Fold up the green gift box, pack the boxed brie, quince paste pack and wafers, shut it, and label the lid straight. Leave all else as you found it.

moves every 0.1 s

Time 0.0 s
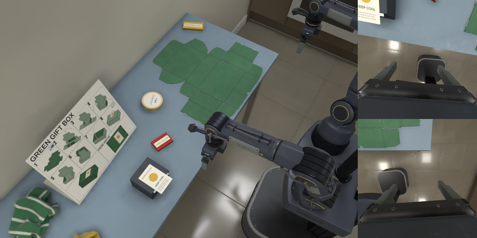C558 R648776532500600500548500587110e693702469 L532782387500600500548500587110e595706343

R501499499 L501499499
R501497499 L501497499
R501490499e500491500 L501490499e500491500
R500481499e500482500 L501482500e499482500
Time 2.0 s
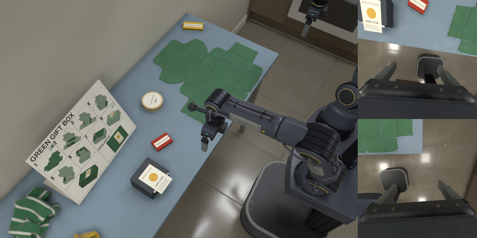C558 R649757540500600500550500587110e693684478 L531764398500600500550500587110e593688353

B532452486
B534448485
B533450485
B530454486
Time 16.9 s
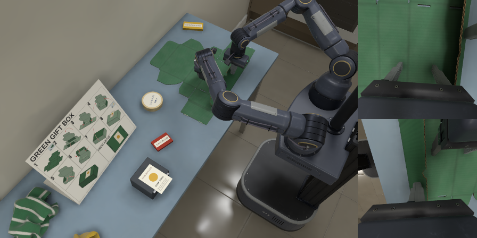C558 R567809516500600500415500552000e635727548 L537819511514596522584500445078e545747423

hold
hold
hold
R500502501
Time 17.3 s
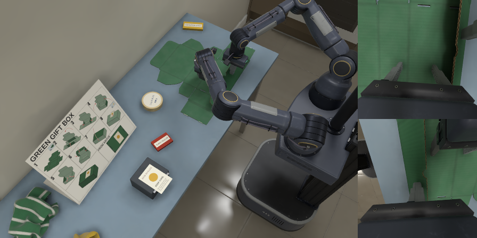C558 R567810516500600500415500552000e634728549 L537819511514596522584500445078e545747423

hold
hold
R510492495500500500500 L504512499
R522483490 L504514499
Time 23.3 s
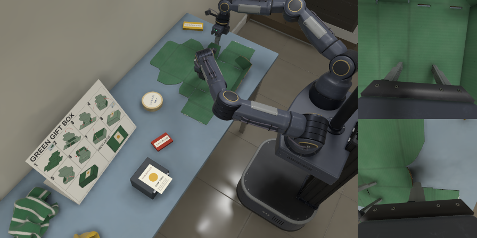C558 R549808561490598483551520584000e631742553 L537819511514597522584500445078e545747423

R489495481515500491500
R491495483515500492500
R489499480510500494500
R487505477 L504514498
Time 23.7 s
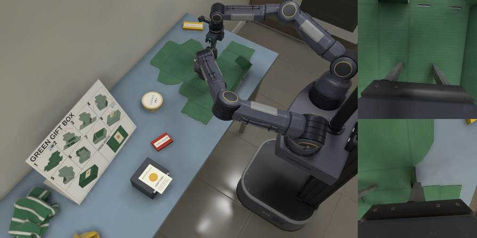C558 R545806554500600499552501585000e622739543 L537819511514596522584500445078e545747423

R486512477501500500500
R488518478
R491521483
R494521488
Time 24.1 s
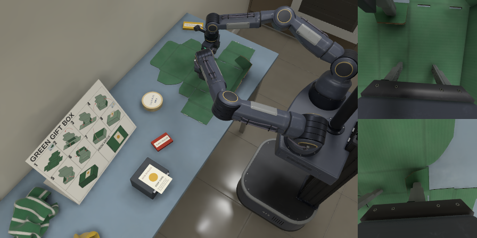C558 R539814545500600500552500585000e617742538 L537819511514596522584500445078e545747423

R497514494
R500505498
hold
hold
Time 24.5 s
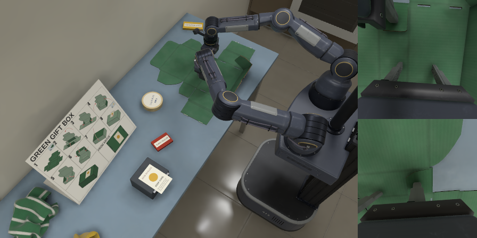C558 R539817544500600500552500585000e616744537 L537819511514596522584500445078e545747423

R505485503 L500501493
R510472505500500500511e509486507 L495488485500501500494
R515467501 L490477474500498502500
R519472492500499500536 L490472466500496503473
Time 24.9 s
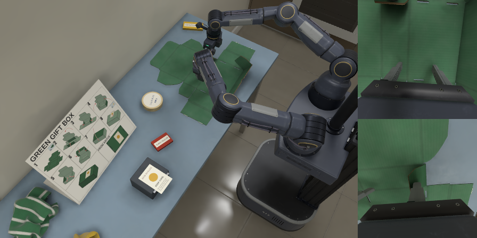C558 R543807545500600500552500585000e620738540 L534813504513597522584501446077e545743418

R523483480 L492480456500493504500e502478457
R526496472500500500540 L494492449500491504465e504482452
R527502467500500499540 L495498445499490504500e508481451
R526504468499500499540 L497498444499490505477e513478452
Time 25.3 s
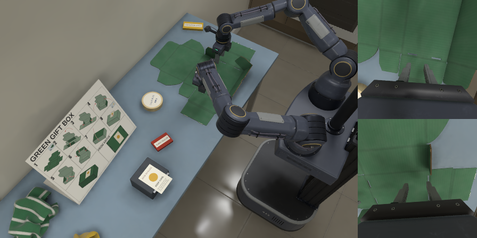C558 R553805533500600501551499586055e628728543 L532809482504597523590506458028e548734398

R522512473499500500526 L504498447500489506500e518475454
R516522481 L512500452501488506490e522474459
R509528490 L521502458503486507500e527470464
R504528497 L529503463506485508490e531466471
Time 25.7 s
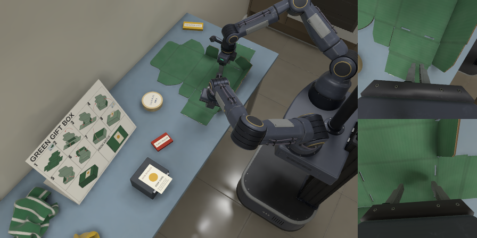C558 R558814526500600500551500586074e630727544 L537810463489596525596517476004e557722380

R501522500 L535504469507485508500e532465481
R501516500 L537506475507485507500e528468493
R501513501 L534514492506486505500e508487507
R501512501 L526519511505489503500e484510518
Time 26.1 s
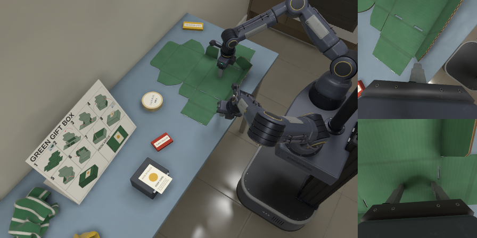C558 R559819526500600500551500586074e628730545 L550812455475592530596527495000e567710376

R501512501 L511517522505490502500
L496508525505490500500
L484496524504490498500
L479487523503490497500
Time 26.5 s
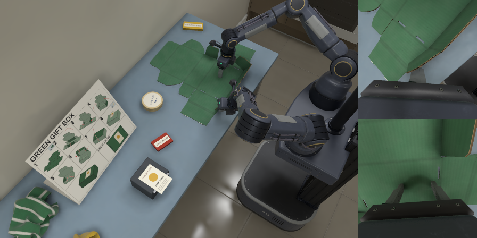C558 R559819526500600500551500586074e628730545 L549816466471590533596527513000e559717383

L480483528502490495500
L487484532501490492500
L496487534498490488500e488511524
L506491534496491486500e485515528
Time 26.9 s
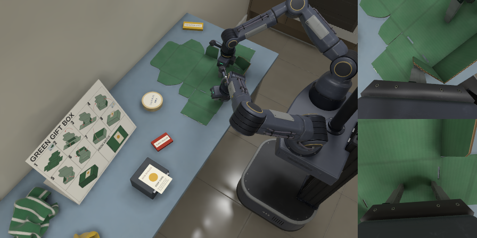C558 R559819526500600500551500586074e628731545 L545810478479594528595514527000e556719391

L516495533495491485500e487515533
L523499529495491486500e490512533
L527503522495490487500e493511530
L527506515496490489500
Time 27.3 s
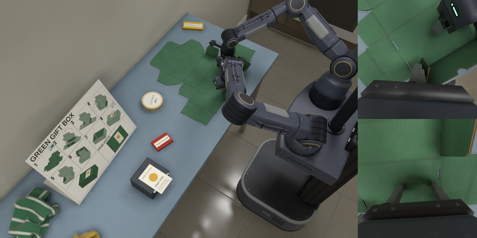C558 R559819526500600500551500586074e628730545 L553810489493598520593499538000e551724404

L524508507497491493500
L520508502499493497500
L512504500500496499500
hold
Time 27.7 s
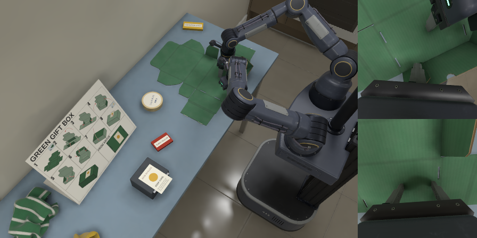C558 R559819526500600500551500586074e628730545 L561813491498599517588494547000e551725409

hold
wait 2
L500501500
L500501501
hold
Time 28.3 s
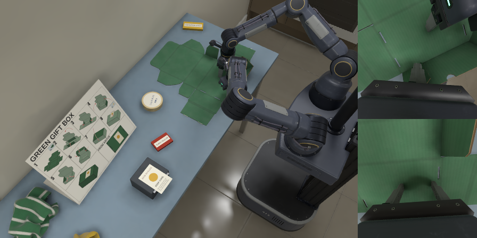C558 R559819526500600500551500586074e628730545 L561813491498599517588494547000e551725410

hold
L500500500
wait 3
L498500500500499499500
L484500499499497496500
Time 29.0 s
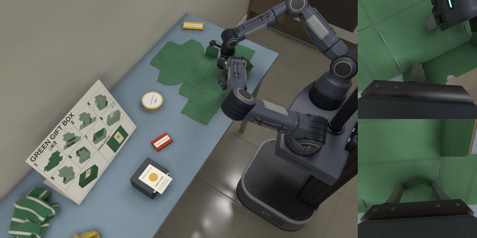C558 R559819526500600500551500586074e628730545 L560813491499599517587493548000e551725410

L468500497498494493500
L455500496497490492500e491519493
L448500496497488494500
L444501497495485497500
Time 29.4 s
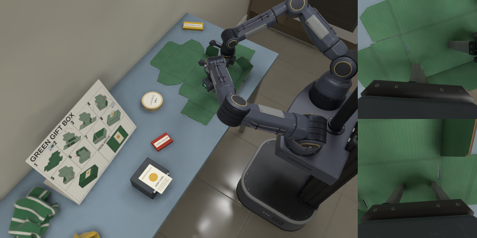C558 R559819526500600500551500586074e628730545 L540813489507599513578487561000e548732407

L442501497494483501500
L443500497493483503500
L442500496493483503500e497515522
L443501496493483503500
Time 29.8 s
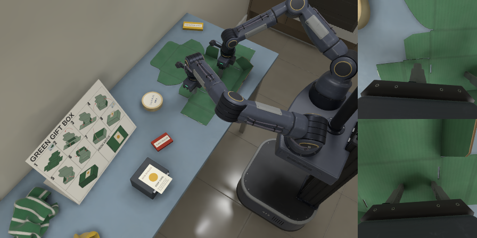C558 R559819526500600500551500586074e628730545 L519813488503600506564494577000e547736415

L448504495494484503500
L466510495496491502500
L484515494
L496515496
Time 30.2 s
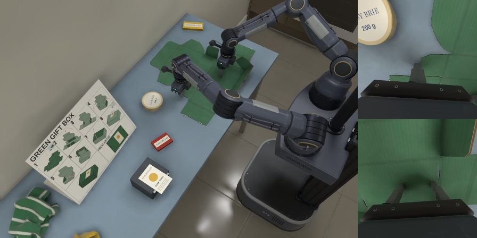C558 R559819526500600500551500586074e628730545 L504817486501600500552500585000e546743422

L499513499
L502507503
L504503506
L505503509
